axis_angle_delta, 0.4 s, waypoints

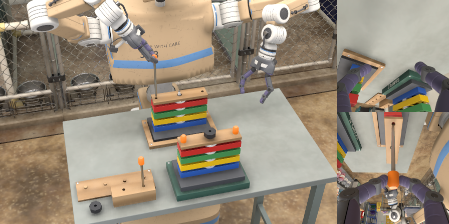R 319 -87 1199, -1 58 -82, -100 0 2, 12, tips 0 -14 145, 0 15 146. L 346 275 995, 24 -33 -91, 82 58 0, 70, tips 0 44 146, 0 -43 147. Base. Camera 1748 -357 2168, -75 17 -64, 22 97 -1

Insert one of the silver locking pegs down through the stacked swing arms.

right position: 0.0 0.1 -10.3; rotation: -0.98 0.18 0.07 0.6; gripper: 0.0; thumb: 0.0 2.6 -1.4; index: 0.0 -3.9 -2.5
left position: 0.0 0.0 0.0; gripper: 6.9; thumb: 0.0 -0.1 0.1; index: 0.0 0.0 0.1
base: 0.0 0.0 0.0
